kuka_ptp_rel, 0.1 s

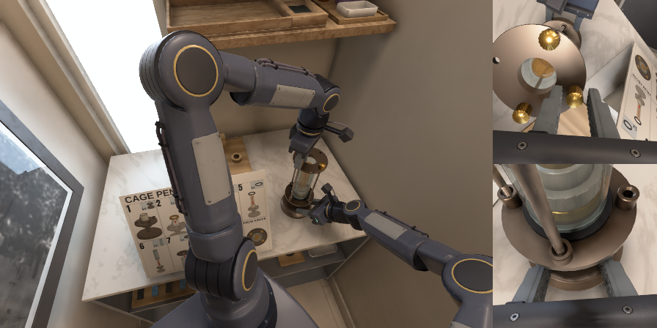R joints -18 91 24 64 3 22 -82, 454 287 767, -8 71 -70, 99 11 0, 50. L joints 35 12 30 103 -28 66 114, 405 325 1029, 0 -1 -100, -95 -31 0, 26. Torso joints 531. Base. Head 54 50. Camera 17 63 1541, 38 52 -77, 81 -59 0

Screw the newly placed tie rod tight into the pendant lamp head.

R: GRIP(50.1)
L: PTP_REL {A1 -0.16, A2 -0.20, A3 0.02, A4 0.24, A5 -0.37, A6 -0.27, A7 0.22}
L: GRIP(23.2)
